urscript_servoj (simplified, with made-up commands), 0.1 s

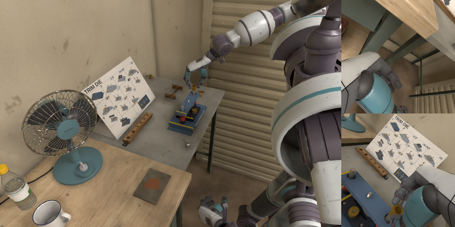R joints 63 104 -78 130 63 -29 29, 443 -469 1034, 5 4 -100, 97 22 6, 20, tips 22 37 153, 33 77 154, 8 77 154. L joints -16 49 -39 125 36 -23 77, 221 25 778, -20 -90 -39, -87 -2 49, 40, tips 21 -27 153, 30 -88 155, 6 -88 154. Torso joints 558. Base. Camera 211 596 1695, 26 -74 -62, -95 -31 -4
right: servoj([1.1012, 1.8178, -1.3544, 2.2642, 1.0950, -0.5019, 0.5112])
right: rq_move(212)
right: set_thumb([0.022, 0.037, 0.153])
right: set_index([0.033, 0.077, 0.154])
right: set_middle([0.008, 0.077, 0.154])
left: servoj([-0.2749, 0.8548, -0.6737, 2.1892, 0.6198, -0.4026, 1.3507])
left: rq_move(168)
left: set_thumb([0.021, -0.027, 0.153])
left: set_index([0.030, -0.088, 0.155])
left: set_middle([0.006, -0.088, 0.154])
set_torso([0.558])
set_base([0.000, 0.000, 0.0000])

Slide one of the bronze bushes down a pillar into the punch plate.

right: servoj([1.0977, 1.8119, -1.3642, 2.2603, 1.0746, -0.4942, 0.5244])
right: rq_move(243)
right: set_thumb([0.023, 0.054, 0.148])
right: set_index([0.032, 0.068, 0.152])
right: set_middle([0.008, 0.069, 0.151])
set_base([0.000, 0.000, -0.0003])
